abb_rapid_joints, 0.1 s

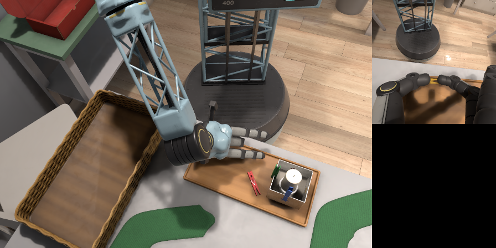R joints 47 60 44 103 -25 67 -63, 558 -79 35, -50 31 -80, 34 93 15, 15, tips 0 -20 158, 30 122 159, 0 18 160, -30 123 159. Torso joints 512. Camera 1000 -106 889, -49 -9 -87, -3 100 -9
MoveAbsJ [46.5,59.9,43.9,103.1,-25.1,67.2,-62.6], vmax, fine, tool0;
g_MoveTo 14.7;
Set_thumb [0.0,-20.2,157.9];
Set_index [30.3,122.3,159.2];
Set_middle [0.0,17.8,159.7];
Set_ring [-30.3,122.7,158.8];
Set_torso [511.5];

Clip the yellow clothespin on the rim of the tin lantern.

MoveAbsJ [46.4,60.3,43.7,103.0,-25.3,66.8,-62.6], vmax, fine, tool0;
g_MoveTo 15.0;
Set_thumb [0.0,-20.1,157.9];
Set_index [30.3,125.1,156.4];
Set_middle [0.0,17.9,159.6];
Set_ring [-30.3,125.2,156.4];
